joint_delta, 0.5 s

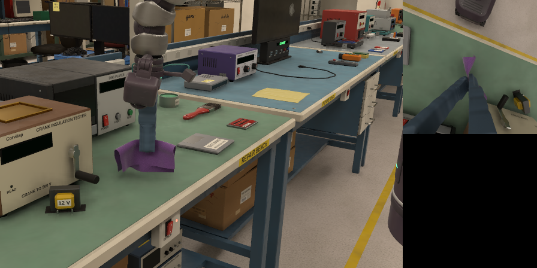R joints -13 25 -1 11 1 20 -16, 674 162 77, 1 0 -100, -51 86 0, 2. Torso joints 352. Camera 59 1024 450, 46 -83 -31, -87 -49 4

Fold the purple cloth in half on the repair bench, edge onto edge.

R512507515496532504443498
